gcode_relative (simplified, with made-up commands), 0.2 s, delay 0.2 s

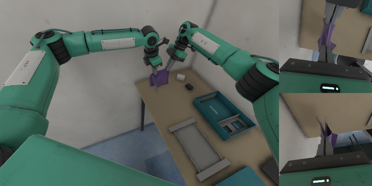R 724 34 988, -24 28 -93, -77 -64 1, 3. L 667 99 988, 16 -18 -97, -76 -64 0, 2. Base. Head 17 48. Camera 132 24 1404, 64 20 -74, 29 -96 0

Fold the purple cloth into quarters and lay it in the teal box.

T1 G91 G1 X0.2 Y-0.8 Z0.3 A0.0 B0.0 C0.0 S3.6
T2 G91 G1 X0.0 Y0.0 Z0.0 A0.0 B0.0 C0.0 S3.1
